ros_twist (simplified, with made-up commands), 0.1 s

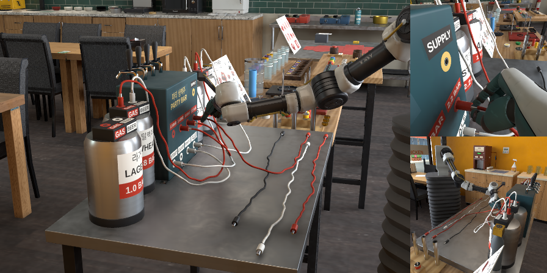R 342 -793 148, 33 -57 -75, -76 -63 14, 0, tips 12 38 123, 16 56 126, 7 44 65, -10 42 58, -21 41 53. Base. Camera 1125 790 630, -43 -85 -30, -89 45 0

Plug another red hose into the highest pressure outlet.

twist: {linear: {x: 0.004, y: 0.005, z: -0.003}, angular: {x: 0.00, y: 0.00, z: 0.00}}
gripper: {position: 0.009}
thumb: {thumb_x: 0.004, thumb_y: -0.025, thumb_z: 0.004}
index: {index_x: -0.003, index_y: 0.033, index_z: 0.001}
middle: {middle_x: 0.000, middle_y: 0.000, middle_z: 0.000}
ring: {ring_x: 0.000, ring_y: 0.000, ring_z: 0.000}
little: {little_x: 0.000, little_y: 0.000, little_z: 0.000}
cmd_vel: {linear: {x: 0.000, y: 0.000}, angular: {z: 0.00}}
